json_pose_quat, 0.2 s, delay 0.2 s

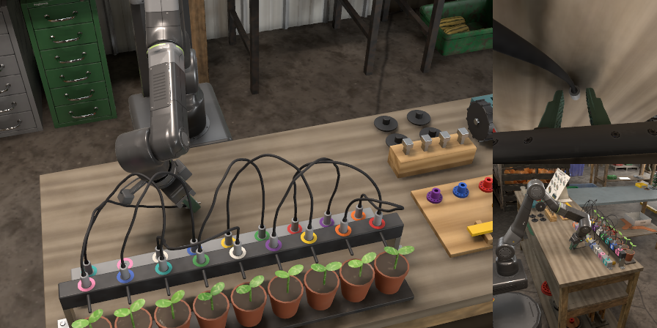R 508 -54 25, -15 41 -90, -94 -35 0, 30. Base. Camera 1504 -178 1056, -71 18 -68, 26 97 -1
{"arm": {"position": [0.508, -0.054, 0.025], "rotation": [0.127, -0.801, 0.555, 0.184], "gripper": 0.030}, "base": [0.000, 0.000, 0.000]}

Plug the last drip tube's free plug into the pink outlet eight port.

{"arm": {"position": [0.508, -0.054, 0.022], "rotation": [0.127, -0.802, 0.555, 0.182], "gripper": 0.000}}
